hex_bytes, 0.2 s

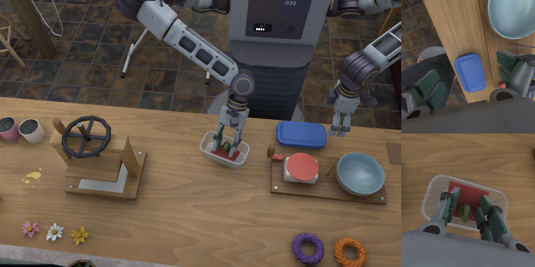R 49 1007 583, -23 83 -51, -91 1 42, 44. L 397 926 632, -1 100 0, -12 0 -99, 112. Camera 1913, -3 84 54, 100 3 0

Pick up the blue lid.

8037FD7F680080080097E7F87FF803800800800000
